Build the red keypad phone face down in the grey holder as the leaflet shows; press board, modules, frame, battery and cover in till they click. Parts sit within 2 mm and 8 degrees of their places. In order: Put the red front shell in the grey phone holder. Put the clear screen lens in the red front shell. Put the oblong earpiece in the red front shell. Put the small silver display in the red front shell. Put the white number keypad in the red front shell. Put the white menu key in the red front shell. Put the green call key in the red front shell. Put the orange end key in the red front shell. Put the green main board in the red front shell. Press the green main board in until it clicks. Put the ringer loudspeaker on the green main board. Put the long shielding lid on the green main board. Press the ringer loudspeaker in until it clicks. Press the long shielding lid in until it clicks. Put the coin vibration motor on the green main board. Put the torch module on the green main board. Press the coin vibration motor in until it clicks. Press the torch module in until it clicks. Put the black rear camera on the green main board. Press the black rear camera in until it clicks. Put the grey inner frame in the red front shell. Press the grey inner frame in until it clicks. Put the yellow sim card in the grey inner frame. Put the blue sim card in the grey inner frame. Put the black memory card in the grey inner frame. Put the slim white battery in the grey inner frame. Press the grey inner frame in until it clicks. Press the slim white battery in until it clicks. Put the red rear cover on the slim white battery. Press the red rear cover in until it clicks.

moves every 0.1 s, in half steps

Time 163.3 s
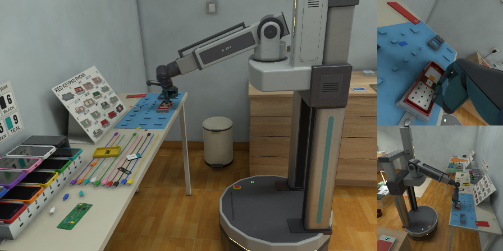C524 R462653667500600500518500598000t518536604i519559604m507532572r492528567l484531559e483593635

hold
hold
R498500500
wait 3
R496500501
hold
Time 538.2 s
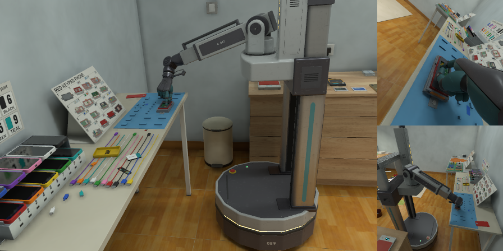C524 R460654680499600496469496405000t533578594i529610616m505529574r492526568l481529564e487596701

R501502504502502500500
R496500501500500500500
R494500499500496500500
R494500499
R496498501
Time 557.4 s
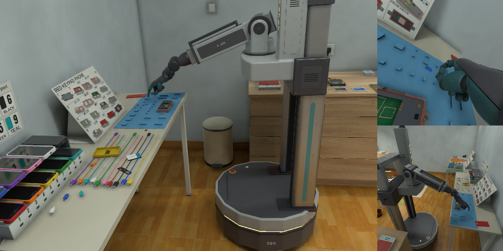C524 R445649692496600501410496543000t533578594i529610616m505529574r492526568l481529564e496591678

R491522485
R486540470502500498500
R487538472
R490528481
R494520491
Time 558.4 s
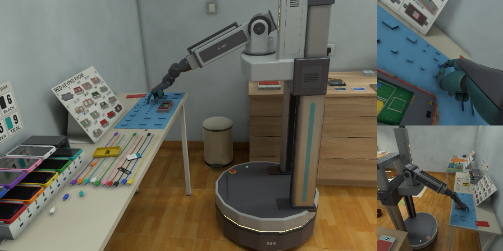C524 R445658691497600502405497530000t533578594i530611615m505529574r492526568l481529564e496599680

R519500547500468498500
R519502547500468498500
R519502545500466498500
R518500543500466500500i499498501
R521500537500466500500
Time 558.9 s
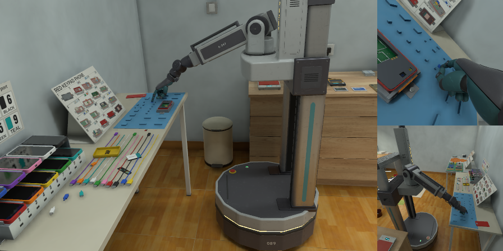C524 R451658703497600500400497499000t533578594i529611615m505529574r492526568l481529564e500599697

R525502526500466498500
R525500516500466498500
R525500512500466498500
R522502510500468498500
R520502510500470498500i500499500
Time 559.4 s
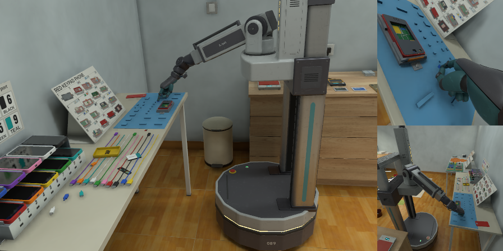C524 R458658707497600499406497467000t533578594i528611616m505529574r492526568l481529564e503599708

R516500507500476498500
R509500506500482498500
Ri501499500
R500500502
hold
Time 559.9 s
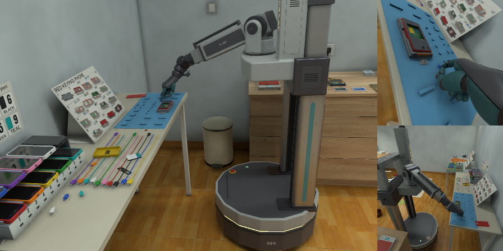C524 R460658709497600499411497455000t533578594i529610616m505529574r492526568l481529564e504599712

hold
R498500500i500501500
hold
R498498500
R498496500
R495484507
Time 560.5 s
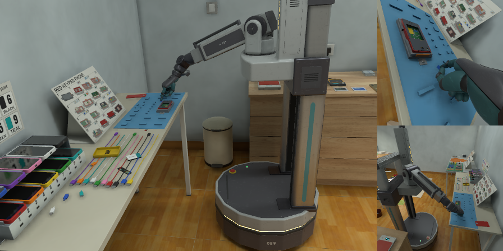C524 R460657709497600499411497455000t533578594i529610616m505529574r492526568l481529564e503598712

R491470516
R486470525
R483476530
R488486521
hold
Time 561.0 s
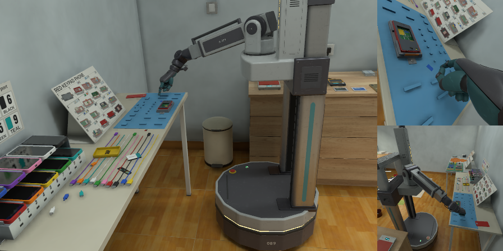C524 R457650714497600499411497455000t533578594i529610616m505529574r492526568l481529564e501593717

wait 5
R498502498
hold
hold
hold
R498484500
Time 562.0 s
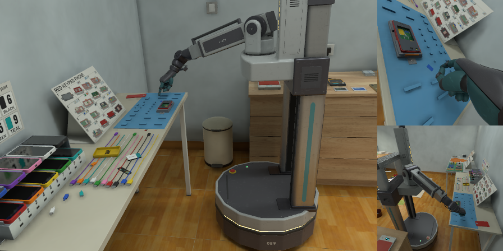C524 R457650714497600499411497455000t533578594i529610616m505529574r492526568l481529564e501593717

R498470500
R500470500
R500476500
R498486500
hold
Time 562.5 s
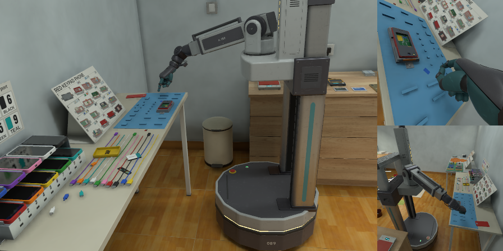C524 R457644714497600499411497455000t533578594i529610616m505529574r492526568l481529564e501587717

hold
hold
B497502500
B489509500
B479518500
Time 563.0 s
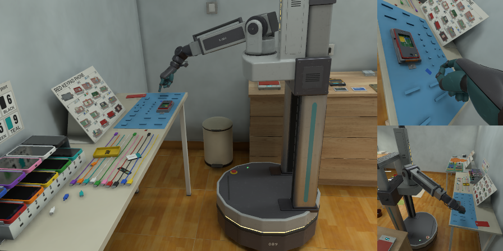C524 R460644712498600498411497455000t533578594i529610616m505529574r492526568l481529564e503587715

B471524500
B470525500
B474521500
B483514500
hold
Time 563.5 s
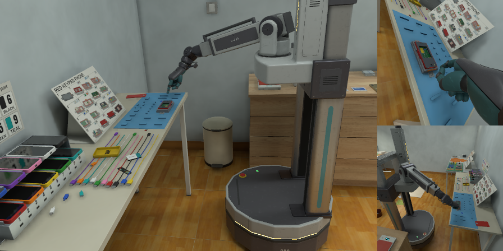C524 R472643699497600499411497455000t533578594i529610616m505529574r492526568l481529564e515587703

hold
hold
hold
R492498510500510500500
R479500520500522500500
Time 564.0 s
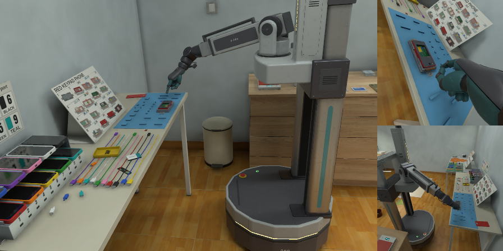C524 R471644701497600499408497460000t533578594i529610616m505529574r492526568l481529564e515587703

R472500526500530502500
R471500530500534502500
R471502530500536500500
R471506528500534502500
R481520518502522502500
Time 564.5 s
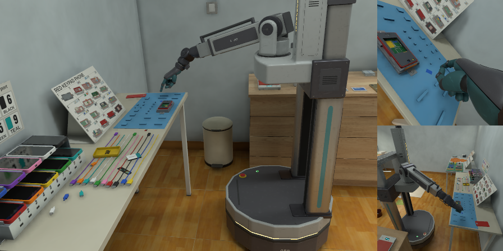C524 R463645709496600499401496489000t533578594i529610616m505529574r492526568l481529564e512588703

R492534510502510500500
R496526503
hold
R500502500
hold
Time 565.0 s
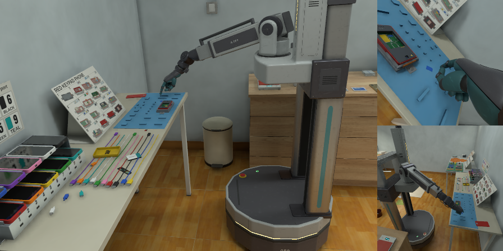C524 R463649709497600500400497492000t533578594i529610616m505529574r492526568l481529564e511592702

R500504498
R501518484
R500536469
R501536471
R501526482
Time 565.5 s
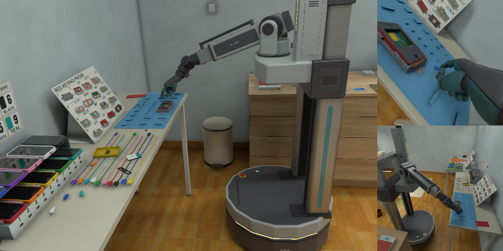C524 R463656704497600500400497492000t533578594i529610616m505529574r492526568l481529564e512597698

R500520490
R500514498500498500500
R505506505500488500500
R510502510498478500500
R515502513498470500500
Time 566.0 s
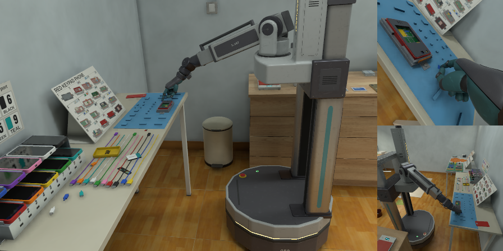C524 R465658704496600499402496480000t533578594i529611615m505529574r492526568l481529564e512599700

R515500515500466498500
R516500517500464498500i500499500
R515500515500462500500
R517500515500462500500
R516502511500464498500
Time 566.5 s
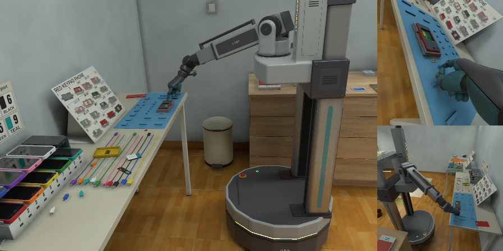C524 R470658708496600498415496447000t533578594i529610615m505529574r492526568l481529564e512600712

R514502510500464498500
R513500506500462498500
R515500501500464498500
R514502499500464498500
R514502497500464498500
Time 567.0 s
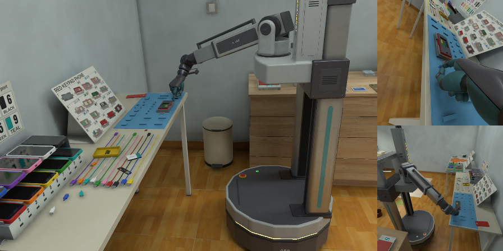C524 R474658709497600497439496421000t533578594i529610615m505529574r492526568l481529564e508600719

R513500495500462498500
R511500494500464498500i500499501
R511502494500466498500
R509502494500472500500
R505500495500482500500
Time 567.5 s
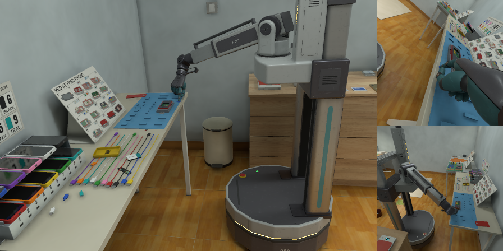C524 R478658707498600497465496406000t533578594i529610616m505529574r492526568l481529564e503600722

R502500498500492498500i500500499
R500500498500496498500i500501500
Ri500501500
hold
R498500500i500499500
R498498500
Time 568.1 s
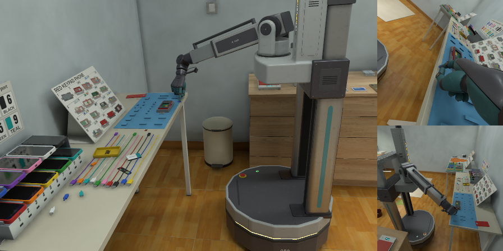C524 R478658707499600496468496405000t533578594i529611616m505529574r492526568l481529564e502600722

hold
R498496500
R490484502
R483470505
R473468509
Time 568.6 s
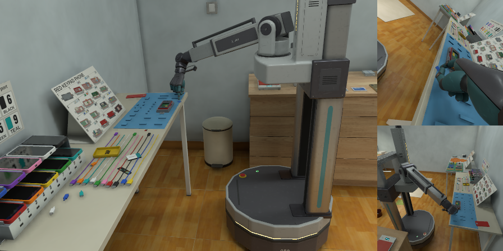C524 R476654708499600497468496405000t533578594i529610616m505529574r492526568l481529564e501597722

R467474510
R477486508
R491496504
hold
hold
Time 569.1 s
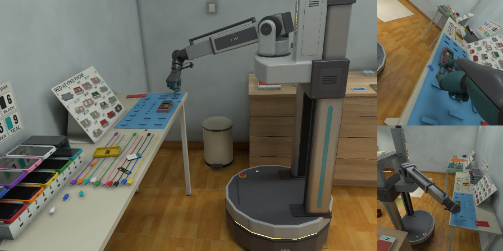C524 R472650709499600496468496405000t533578594i529610616m505529574r492526568l481529564e496594724

R508502499500510500500
R518506497500522500500
R525506493500528500500
R529508490500532500500
R526512489500532500500
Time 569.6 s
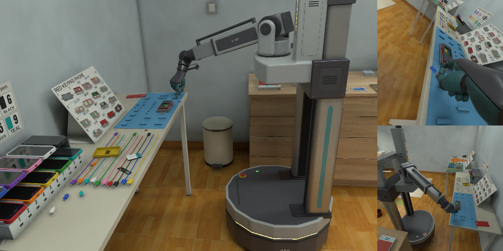C524 R478652707498600497447496416000t533578594i529610616m505529574r492526568l481529564e507595720

R523516492502526500500
R513520495502516500500
R504524497
R498522498
R496514501500498502500
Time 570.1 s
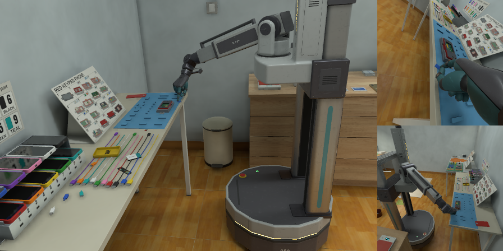C524 R480657707498600498438497421000t533578594i529610616m505529574r492526568l481529564e513599717

R489506508500492500500
R481502518500484500500
R475502521500482500500
R474502521500480500500
R474500521500480500500
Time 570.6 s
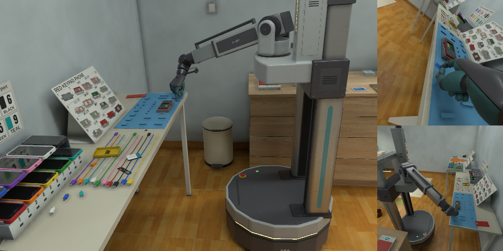C524 R475658711498600497452496413000t533578594i529611615m505529574r492526568l481529564e505600723

R477500519500480498500
R487502505500482498500
R497502493500484500500
R503500485502484500500i499499500
R505500483502484500500
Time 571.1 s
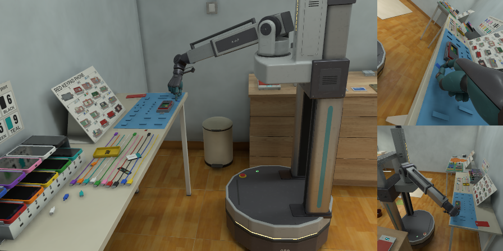C524 R473658711499600497467497406000t533578594i528610615m505529574r492526568l481529564e498601725

R503500483500484500500
R503502485500486500500i500499501
R504502491500488500500i501498501
R505500495500490500500i501499501
R506500497500492498500
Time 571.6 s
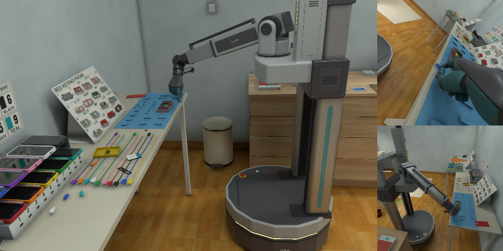C524 R475658708499600497478496403000t533578594i529610616m505529574r492526568l481529564e496601723

R506502499500492498500
R502502500i501500500
Ri500499500
hold
R498500500i500500499
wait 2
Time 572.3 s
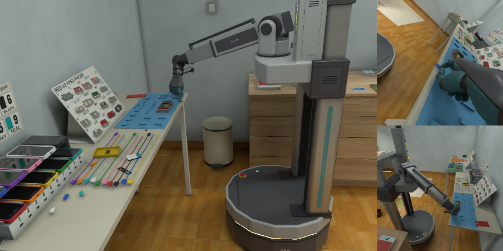C524 R475658708499600496481496402000t533578594i529610615m505529574r492526568l481529564e496601723

R500498500i500500501
Ri500500501
R498498500
R498498500
R498490500
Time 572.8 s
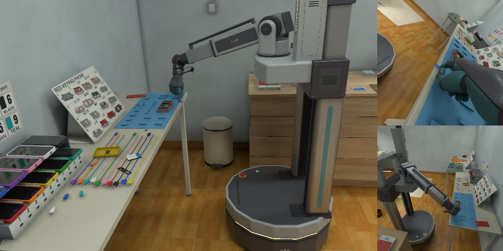C524 R475657708499600496481496402000t533578594i529610616m505529574r492526568l481529564e496600723

R494482501
R482476503
R472476505
R471480506
R476484503
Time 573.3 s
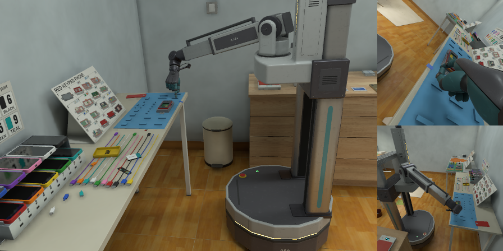C524 R470651709499600496481496402000t533578594i529610616m505529574r492526568l481529564e492595724

R486492501
hold
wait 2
Rt500498503m500500501
Rt498483516i498498501m500504514r500500501
Rt493457527i496496502m500521535r500501502l501501501
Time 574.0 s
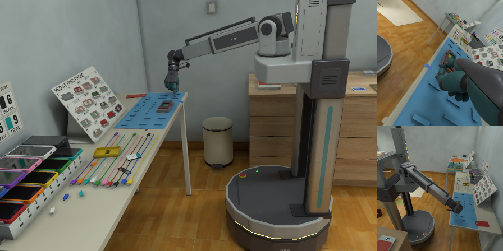C524 R469650709499600496481496402000t533575598i529610616m505529577r492526568l481529564e490595724

Rt487430526i495494503m500547545r500503506l501501502
Rt487434515m501567535l501501502
Rt488448502m501555516l501503505
Rm501535502r499503505l501503505
hold
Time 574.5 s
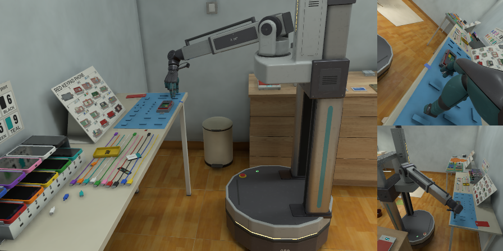C524 R469650709499600496481496402093t517494623i524604619m506600624r492529575l481531569e490595724

Rr500501502
R498492500t499503500i500496501m500495500r500501501
R498478500t500507500i500493502m500491500
R500476500t500510500i500491503m500488500
R500486500t500511500i500492502m500489500
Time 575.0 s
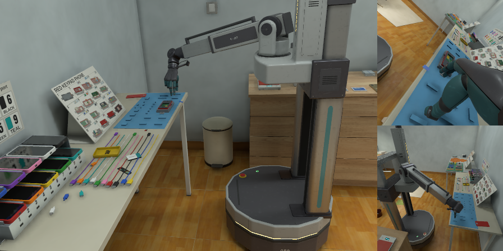C524 R469647709499600496481496402086t515497622i524598621m506597623r492531579l482532571e490592724

Rt500511500i500494502m500489500
Rt500512500i500493501m500489500
Rt500510500i500492501m500488500
Rt499507500i500490501m500488500
Rt499506500i500489500m500489500 B494503500
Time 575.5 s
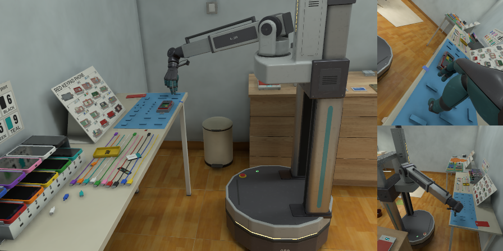C524 R469646709499600496481496402055t515512622i524586623m506579623r492532579l482532571e490591724

Rt500505500i500489500m500489500 B484509500
Rt500506500i500490500m500495500 B474516500
Rt500506500i500490500m500496500 B464521500
Rt500507500i500495500 B457525500
Rt500507500i500495500 B451529500
